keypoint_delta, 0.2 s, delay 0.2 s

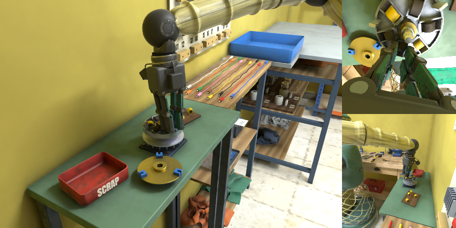R -2 353 638, 10 98 -18, 84 1 54, 17. Camera 1294, 0 46 89, 100 1 0

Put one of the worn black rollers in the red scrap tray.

R500502500
